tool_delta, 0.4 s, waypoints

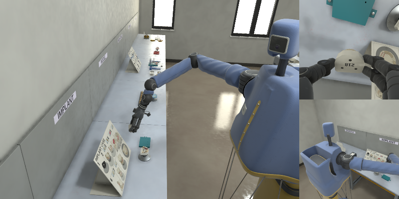R -95 984 1495, -40 92 -5, 13 0 -99, 59, tips 0 -41 176, 15 40 178, -15 41 178. Base. Camera 1139, 2 45 89, 100 -4 0

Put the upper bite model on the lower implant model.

R548657481508500517485t500516497i500488498m500486497
